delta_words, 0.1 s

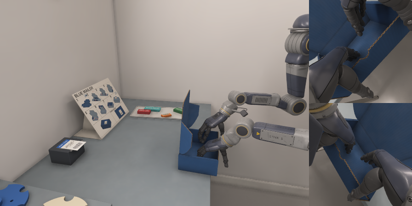R 279 521 869, -4 100 0, -97 -4 -23, 96, tips 15 -12 123, 21 104 125, 4 106 126, -13 107 122, -27 102 104. L 256 571 762, 2 100 0, 83 -1 -56, 96, tips 15 12 123, 21 -106 124, 4 -107 125, -13 -106 121, -28 -105 102. Base. Camera 1388, -1 35 94, 100 3 0

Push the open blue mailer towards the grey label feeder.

R left 2 away 1t500500501i500502499m500500500l499503498 L right 4 down 10 near 2 tipnear 1 tipright 3t500500500i500500501m500500502r500500500l500500500 B500500500
